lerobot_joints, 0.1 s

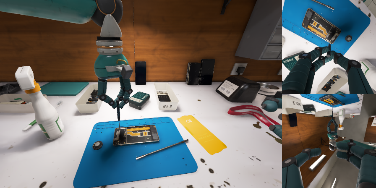R joints -15 49 3 120 -40 44 -5, 338 -223 932, 50 87 0, -87 50 -1, 33, tips 0 -26 130, 12 25 131, -12 24 131. L joints 87 41 -76 93 -97 83 -165, 474 71 866, 1 1 -100, -57 82 0, 0, tips 0 9 145, 12 -7 147, -12 2 144. Torso joints 470. Base. Head -1 29. Camera 199 -1 1047, 88 -1 -48, -1 -100 0
{"right_j1.pos": -14.5, "right_j2.pos": 49.4, "right_j3.pos": 2.7, "right_j4.pos": 119.6, "right_j5.pos": -40.2, "right_j6.pos": 43.9, "right_j7.pos": -5.4, "right_grip.pos": 27, "right_thumb_x.pos": 0.0, "right_thumb_y.pos": -26.0, "right_thumb_z.pos": 129.7, "right_index_x.pos": 11.5, "right_index_y.pos": 24.7, "right_index_z.pos": 131.1, "right_middle_x.pos": -11.5, "right_middle_y.pos": 24.5, "right_middle_z.pos": 130.7, "left_j1.pos": 87.1, "left_j2.pos": 40.8, "left_j3.pos": -75.7, "left_j4.pos": 93.0, "left_j5.pos": -97.3, "left_j6.pos": 83.3, "left_j7.pos": -164.7, "left_grip.pos": 0, "left_thumb_x.pos": 0.0, "left_thumb_y.pos": 9.1, "left_thumb_z.pos": 145.2, "left_index_x.pos": 11.5, "left_index_y.pos": -7.1, "left_index_z.pos": 146.7, "left_middle_x.pos": -11.5, "left_middle_y.pos": 1.7, "left_middle_z.pos": 143.9, "t1.pos": 469.7, "forward.pos": 0.0, "left.pos": 0.0, "turn_left.pos": 0.0, "pan.pos": -0.6, "tilt.pos": 28.5}

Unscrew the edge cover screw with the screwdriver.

{"right_j1.pos": -14.5, "right_j2.pos": 49.4, "right_j3.pos": 2.7, "right_j4.pos": 119.6, "right_j5.pos": -40.2, "right_j6.pos": 43.9, "right_j7.pos": -5.4, "right_grip.pos": 27, "right_thumb_x.pos": 0.0, "right_thumb_y.pos": -25.6, "right_thumb_z.pos": 130.0, "right_index_x.pos": 11.5, "right_index_y.pos": 24.8, "right_index_z.pos": 131.0, "right_middle_x.pos": -11.5, "right_middle_y.pos": 24.9, "right_middle_z.pos": 130.5, "left_j1.pos": 86.9, "left_j2.pos": 40.7, "left_j3.pos": -75.8, "left_j4.pos": 92.9, "left_j5.pos": -97.4, "left_j6.pos": 83.2, "left_j7.pos": -164.8, "left_grip.pos": 0, "left_thumb_x.pos": 0.0, "left_thumb_y.pos": -2.4, "left_thumb_z.pos": 140.0, "left_index_x.pos": 11.5, "left_index_y.pos": 11.1, "left_index_z.pos": 137.4, "left_middle_x.pos": -11.5, "left_middle_y.pos": 5.7, "left_middle_z.pos": 142.0, "t1.pos": 469.7, "forward.pos": -0.1, "left.pos": -0.1, "turn_left.pos": 0.0, "pan.pos": -0.6, "tilt.pos": 28.3}
